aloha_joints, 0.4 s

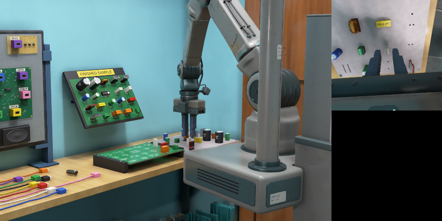R joints -5 37 -18 110 17 36 53, 535 -72 45, -1 0 -100, -97 -24 1, 22. Torso joints 510. Base. Camera -937 1014 407, 82 -55 -15, -56 -83 0
[-0.091, 0.644, -0.306, 1.915, 0.305, 0.634, 0.918, 0.20, 0.510, 0.000, 0.000, 0.000]

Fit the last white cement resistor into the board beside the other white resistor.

[-0.085, 0.664, -0.298, 1.915, 0.312, 0.615, 0.912, 0.20, 0.510, 0.000, 0.000, 0.000]
